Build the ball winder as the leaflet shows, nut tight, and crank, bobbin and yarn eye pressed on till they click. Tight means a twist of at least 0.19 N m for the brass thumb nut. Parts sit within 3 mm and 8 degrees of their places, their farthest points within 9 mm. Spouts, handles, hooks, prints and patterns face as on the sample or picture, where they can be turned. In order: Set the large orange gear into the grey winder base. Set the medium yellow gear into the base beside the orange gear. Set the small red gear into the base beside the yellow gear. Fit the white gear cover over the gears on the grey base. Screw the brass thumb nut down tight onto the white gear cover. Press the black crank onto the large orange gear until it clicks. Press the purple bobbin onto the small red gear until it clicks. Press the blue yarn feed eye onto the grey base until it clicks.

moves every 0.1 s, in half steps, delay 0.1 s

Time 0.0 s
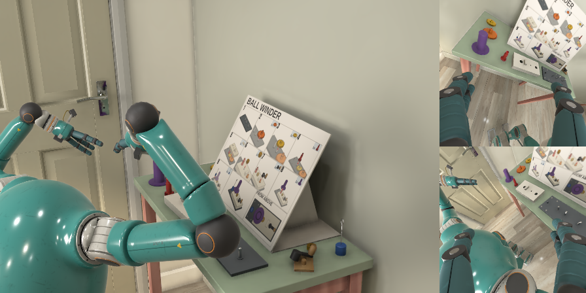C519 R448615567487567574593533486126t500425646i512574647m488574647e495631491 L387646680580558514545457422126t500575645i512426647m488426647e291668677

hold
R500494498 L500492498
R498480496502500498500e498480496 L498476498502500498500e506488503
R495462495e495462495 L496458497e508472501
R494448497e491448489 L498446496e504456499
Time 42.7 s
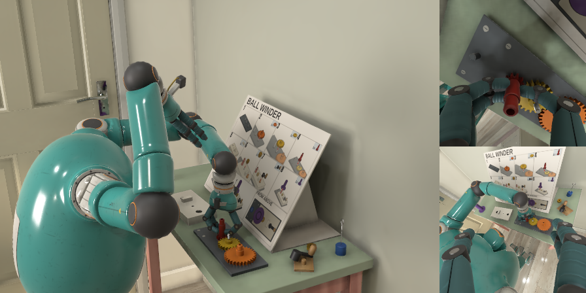C519 R471594565525567570574533442126t500425646i512574647m488574647e466608473 L496695610494600503584507446012t500517629i512488630m488488631e472629677

Lt500502500i500499500m500499500
Lt500503500i500497500m500497500
L500502502t500504500i500496500m500496500
L500496502t500507500i500490500m500490500
L500478500t500505500
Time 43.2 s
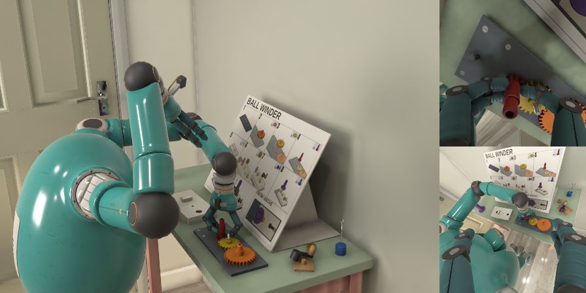C519 R471594565525567570574533442126t500425646i512574647m488574647e466608473 L496696610494600503584507446019t500521630i512484631m488484631e472629678

L500460500m500494500
L500444500500498498500
L497436504499496494500t500501500i500498500m500498500
L488448518496488484500t500509501i500490502m500490502
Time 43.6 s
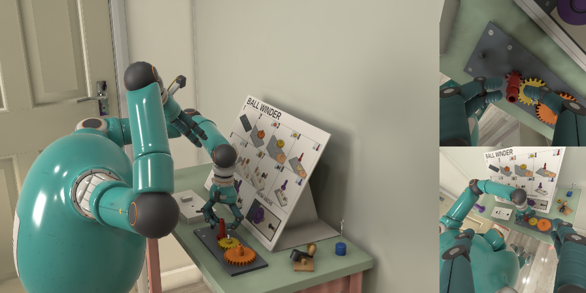C519 R471593565525567570574533442126t500425646i512574647m488574647e466608473 L496687610495600503585506447031t500525630i512477631m488477631e472623679

L480468533493480477500t500512507i500482513m500482513
L476484546493476475500t500521515i500476515m500477515
L474490552493474475500t500525513i500475511m500475511
L473496556491474477500t500528508i500474504m500474504
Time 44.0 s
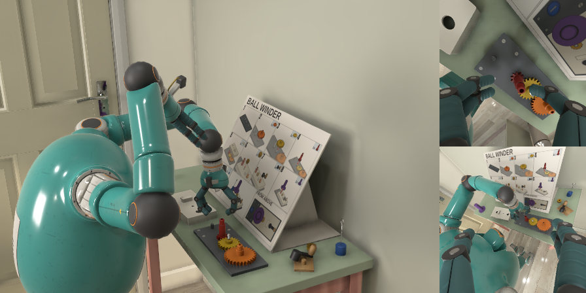C519 R471594565525567570574533442126t500425646i512574647m488574647e466608473 L492680618512599499591488461070t500542641i512455644m488455644e465618693

L469500558489472479500t500524503i500476501m500476501
L468504563488470483500t500516500i500484500
L468504567488468487500t500508500i500491500m500492500
L467506571489466493500t500506499i500497500m500497500
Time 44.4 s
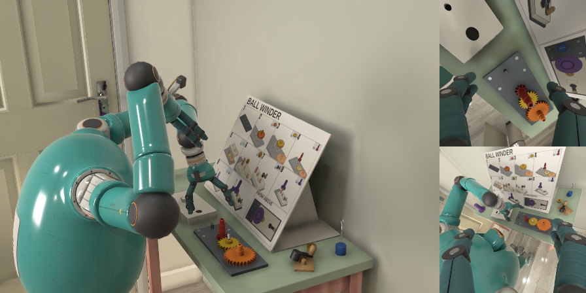C519 R471594565525566570575533442126t500425646i512574647m488574647e466608473 L486680631527596495594472483126t500571646i512428646m488428647e454619709

L465508571490466499500
L467512571491466505500
L467514571491466511500e432496549
L470514566494466517500e439492540
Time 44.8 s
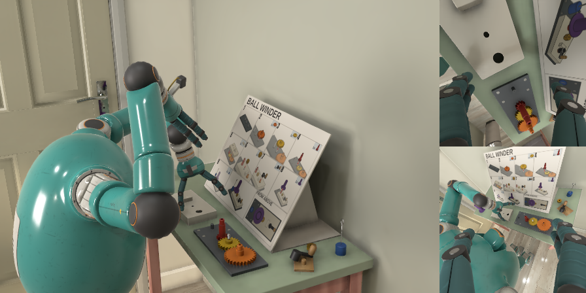C519 R471594565525566570575533442126t500425646i512574647m488574647e466608473 L478682646528596495596472510126t500576645i512426646m488426647e439620722

L472516562497468521500e448494531
L475518558499470522500
L477522553499472524500
L480520547501474522500
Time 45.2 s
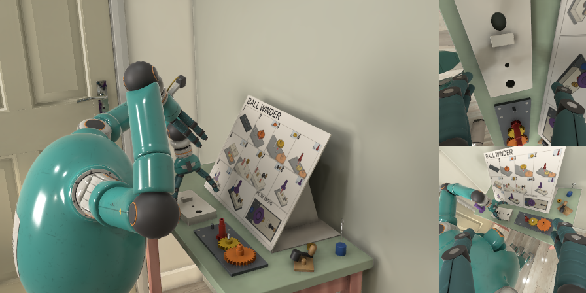C519 R471594565525567570574533442126t500425646i512574647m488574647e466608473 L473685658517599497594485530126t500576645i512426646m488426647e430619727

L483520539501478520500
L489516526502484516500
L494512517502490512500
hold
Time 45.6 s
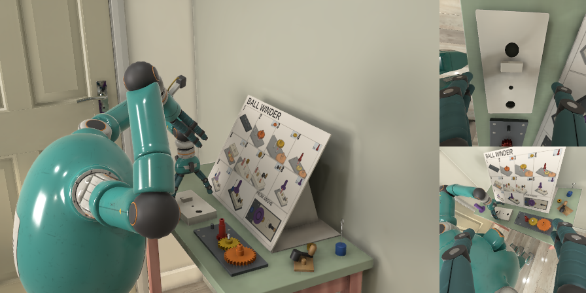C519 R471594565525567570574533442126t500425646i512574647m488574647e466608473 L469689667501600499589499546126t500576645i512426646m488426647e426621729

hold
hold
hold
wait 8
L498514500t500497501i500502501m500502501
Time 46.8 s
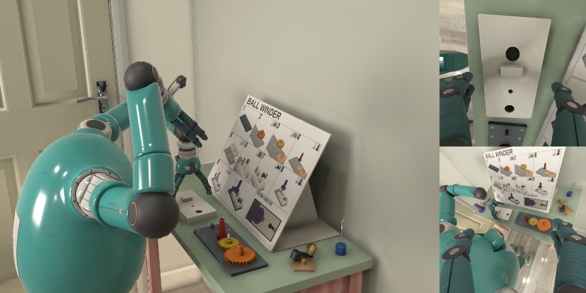C519 R471594565525567570574533442126t500425646i512574647m488574647e466608473 L469690667500600500588500547126t500576645i512426646m488426647e426621729

L496526499502502500500t500491503i500506502m500506502
L496528499t500497501i500502501m500502501
L500522500t500493502i500505501m500505501
L500518502t500499499i500502499m500502499
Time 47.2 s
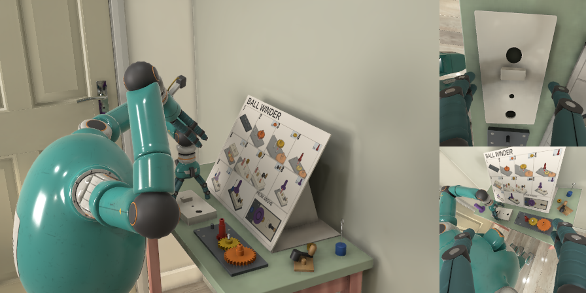C519 R471594565525567570574533442126t500425646i512574647m488574647e466608473 L468695667500600500589500546124t500570647i512429648m488429648e427624729

L500516500i500502499
L500510500t500500498i500502498m500501498
Lt500498499i500503499m500503499
L500502500t500497499i500504499m500504499
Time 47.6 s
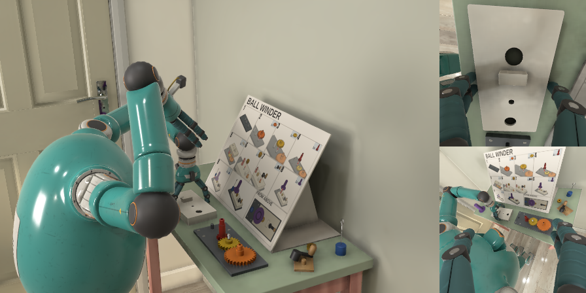C519 R471594565525567570574533442126t500425646i512574647m488574647e466608473 L468697667500600500589500546118t500568646i512433647m488433647e427625729

Lt500496500i500505500m500505500
Li500505500m500505500
Lt500497500i500506500m500505500
Lt500497500i500506500m500505500
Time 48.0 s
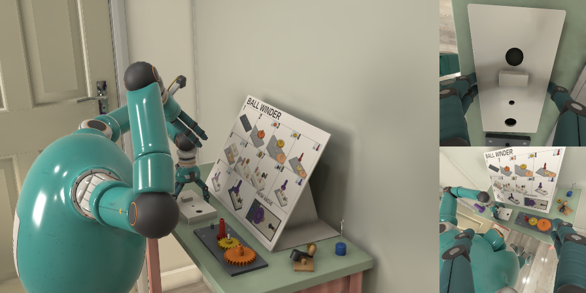C519 R471594565525567570574533442126t500425646i512574647m488574647e466608473 L468697667500600500589500546108t500564646i512439646m488439647e428625729

Lt500502500i500501500m500505500
Lt500494501i500504501m500504501
Lt500486502i500509501m500508501
Lt500479503i500514502m500512502
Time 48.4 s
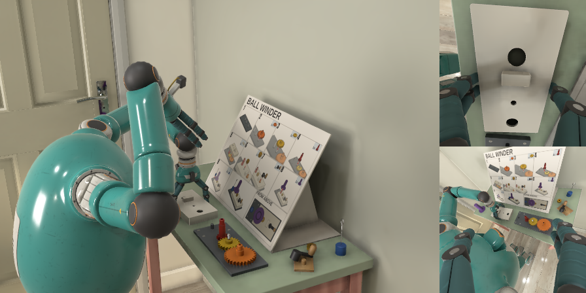C519 R471594565525567570574533442126t500425646i512574647m488574647e466608473 L468697667500600500589500546107t500565645i512441646m488442646e428625729

Lt500482502i500515501
Lt500481501i500517501m500516501
Lt500481501
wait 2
L500492500500504500500
L500484500500508500500
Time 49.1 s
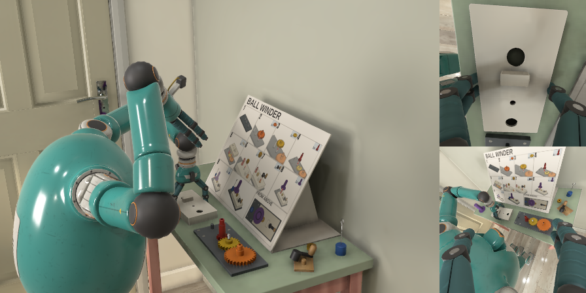C519 R471594565525567570574533442126t500425646i512574647m488574647e466608473 L468697667500600500589500546103t500562646i512442646m488442647e427625729

L501480496500516500500
L503476494500524500500
L506472487500532500500
L510472481500536500500
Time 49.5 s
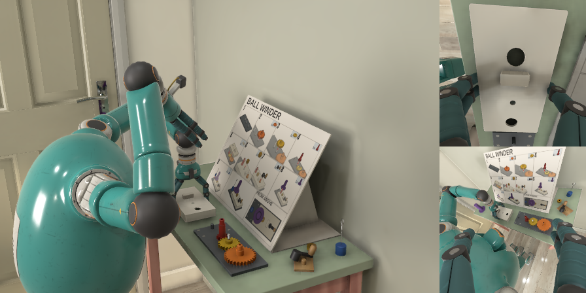C519 R471594565525567570574533442126t500425646i512574647m488574647e466608473 L468693666500600500593500536103t500562646i512442646m488442647e428623728

L513474474500536502500e526484486
L513476474500536502500
L513478472500538500500
L514482470500538500500
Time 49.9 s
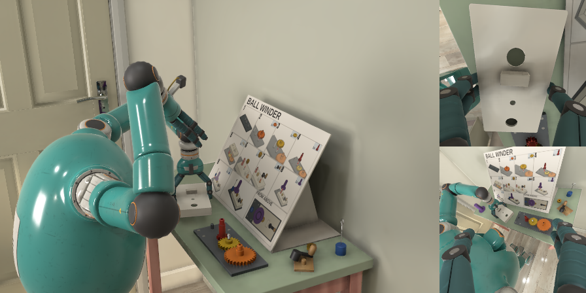C519 R471593565525567570574533442126t500425646i512574647m488574647e466608473 L471688662499600500600501509103t500562646i512442646m488442647e433620725

L514482470500538500500
L514484470500538500500
L514484470500538498500
L516486468500536500500
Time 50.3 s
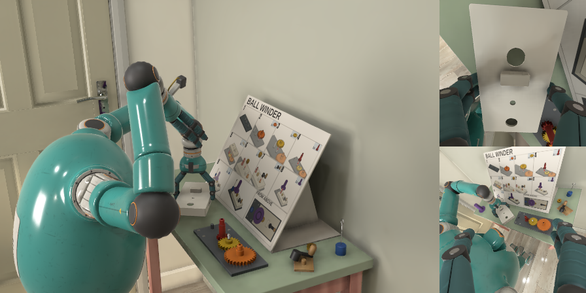C519 R471594565525567570574533442126t500425646i512574647m488574647e466608473 L474684655500600501598500481103t500562646i512442646m488442647e439620721

L516486468500536500500
L516488468500538500500
L514488468500538500500
L514488468500538500500
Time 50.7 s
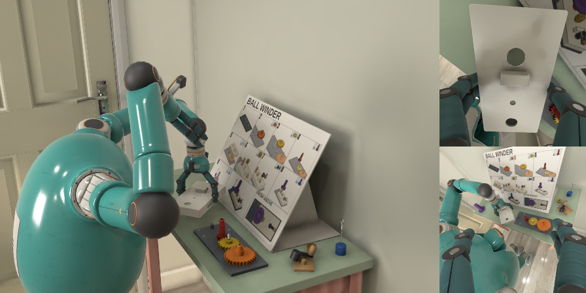C519 R471594565525567570574533442126t500425646i512574647m488574647e466608473 L477681647500600501587500451103t500562646i512442646m488442647e448620715

L516488468500538500500
L516490468500536500500e527492474
L516492468500536500500
L516492468500538500500
